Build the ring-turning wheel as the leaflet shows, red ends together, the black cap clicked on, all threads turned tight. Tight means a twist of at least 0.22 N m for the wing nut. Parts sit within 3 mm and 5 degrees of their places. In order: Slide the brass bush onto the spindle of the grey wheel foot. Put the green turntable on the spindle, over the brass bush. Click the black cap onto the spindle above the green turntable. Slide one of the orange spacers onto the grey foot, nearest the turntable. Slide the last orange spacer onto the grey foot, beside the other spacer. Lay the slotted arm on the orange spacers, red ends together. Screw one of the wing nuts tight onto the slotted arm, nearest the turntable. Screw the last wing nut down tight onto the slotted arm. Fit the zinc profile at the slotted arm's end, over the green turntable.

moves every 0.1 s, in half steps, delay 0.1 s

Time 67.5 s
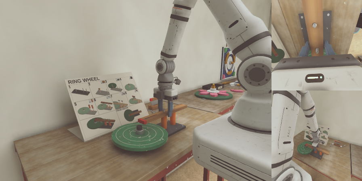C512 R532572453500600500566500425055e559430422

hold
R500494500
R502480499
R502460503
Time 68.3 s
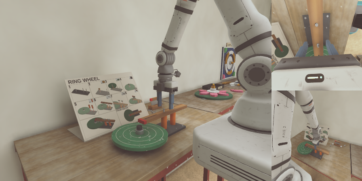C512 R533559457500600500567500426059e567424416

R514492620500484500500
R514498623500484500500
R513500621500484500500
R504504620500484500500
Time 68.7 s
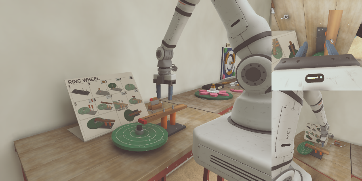C512 R536557478500600500574500433059e567428425

R488512614502484499500
R473528603503484500500
R463558583503484500500
R464580563501484502500
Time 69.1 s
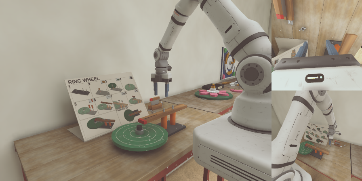C512 R533561503500600500582500443059e563442443

R466582546500484500500
R474566533500486500500
R483548522503488500500
R490530514503492500500
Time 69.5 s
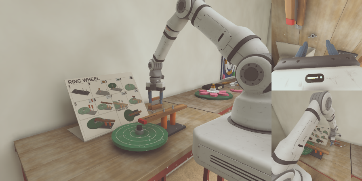C512 R528575512500600499587499451059e558452451

hold
hold
hold
hold
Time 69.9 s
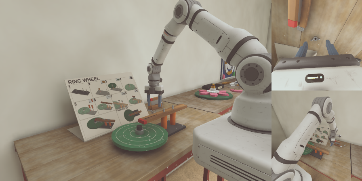C512 R526579514500600500589500454059e557455453

R498512501
R494526502500498500500
R494536502
R495534503500498500500
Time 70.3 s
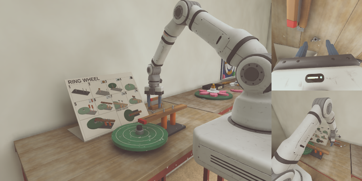C512 R526582514500600500589500455059e555458455

R498530501
R498524501
R500522500
R500518500
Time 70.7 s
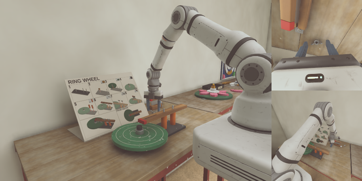C512 R525587514500600500589500455059e554461457

R502512499
hold
R500500500
R500500500
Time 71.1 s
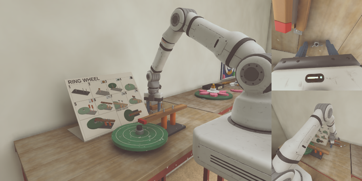C512 R525590514500600500589500455059e554463458

hold
R500500500500500500460
R500500500500500500460
R500500500500500500460
R500498500500500500460
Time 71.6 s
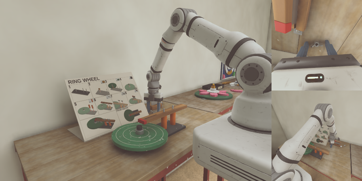C512 R525590514500600500589500455045e554463458

R500498500500500500460
R500498500500500500462
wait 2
R502490499
R502472499500498500500
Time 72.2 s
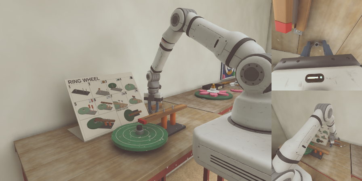C512 R525590514500600500589500455037e554463458

R513450494500492500500
R534430483500482500500
R561420472500472500500
R581416462500462500500
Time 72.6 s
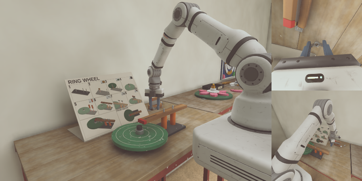C512 R530579512500600500593500463037e560452452

R588418455500458500500
R587418446500456500500
R572424429499456498500
R547432408499456498500
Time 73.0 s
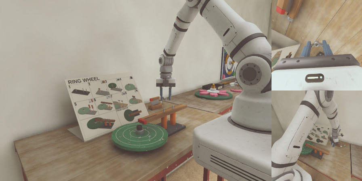C512 R547563502499600501600501491037e571435439

R513446390499454498500
R481464381499454498500
R456480379497456500500
R438492382498456501500
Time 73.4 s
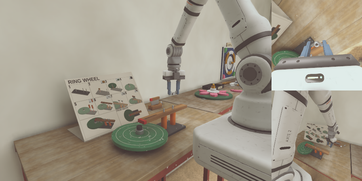C512 R548553481500600501597500522037e574425421

R433498385498456501500
R434502390498454501500
R444512407498458501500
R458528434498462501500
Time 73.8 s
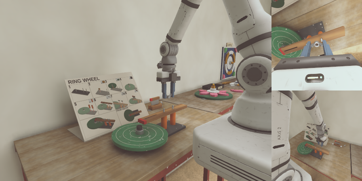C512 R535553458500600500586500551037e570422411

R476536463500470500500
R490536485500482500500
R497524495
hold
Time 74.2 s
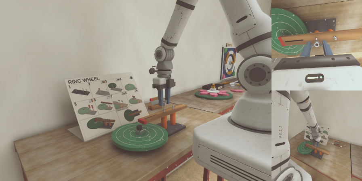C512 R531559451500600500576500566037e565424413

R500502500
hold
hold
R498504501
R498506501
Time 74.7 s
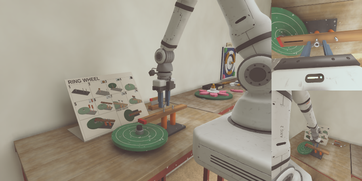C512 R531560451500600500576500565037e565424413

R498510501
R500514500
R500516500
R500516500
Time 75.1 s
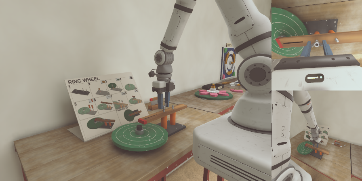C512 R530563451500600500576500565037e563425415

R500512500
R502510499500504500500
R500506500500526500500
R501502502500554500500
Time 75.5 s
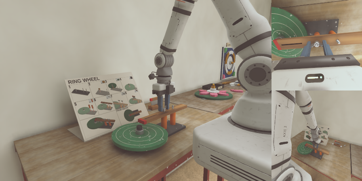C512 R530565451500600500576500565037e562426416

R501502502500582500500
R501502502500600500500
R501502502500602500500
R501502502500590500500
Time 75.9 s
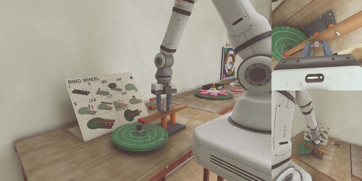C512 R530565451500600500599500511037e562426416

R501502502500558500500
hold
hold
hold
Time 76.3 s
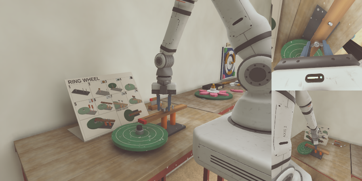C512 R530565451500600500597500478037e562426416

R500500500
hold
hold
hold
R500500500500500500510
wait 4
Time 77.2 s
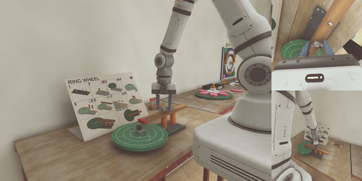C512 R530565451500600500597500478047e562426416

hold
R500494500
R500484500
R500476500500496500500
R502478499500488500500
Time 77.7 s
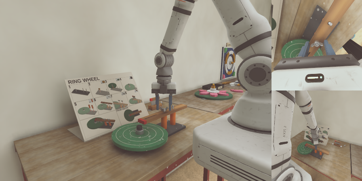C512 R530563451500600500598500478047e564425414

R500486500500472500500
R500492500500450500500
R500494500500434500500
R502496499500426500500
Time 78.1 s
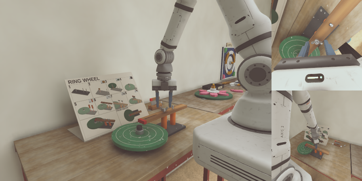C512 R530561451500600500600500497047e565424413

R500496500500424500500
R500496500500424500500
R500494500500424500500
R500494500500424500500
